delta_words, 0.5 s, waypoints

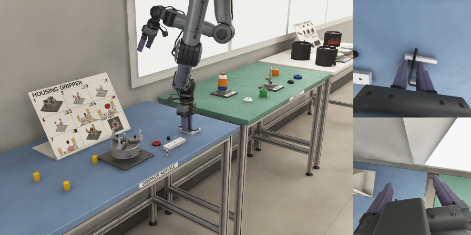R -181 389 2071, -41 90 16, 37 0 93, 94. L 41 707 1693, 1 100 0, 64 -1 77, 22. Base. Camera 727, 0 36 93, 100 1 0

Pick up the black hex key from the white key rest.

R right 0 L left 1 up 1 away 1 tipaway 0 close 22 B500500500
